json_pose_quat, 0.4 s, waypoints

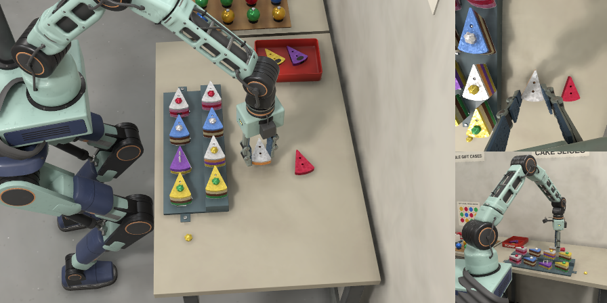R 494 -276 58, 1 0 -100, 98 19 0, 47. Base. Camera 248 -1153 1365, 11 56 -82, 98 -21 -2
{"arm": {"position": [0.494, -0.276, 0.058], "rotation": [0.002, 0.636, 0.771, 0.001], "gripper": 0.047}, "base": [0.000, 0.000, 0.000]}

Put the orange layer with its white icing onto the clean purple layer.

{"arm": {"position": [0.441, -0.267, 0.117], "rotation": [0.002, 0.633, 0.774, -0.001], "gripper": 0.043}}
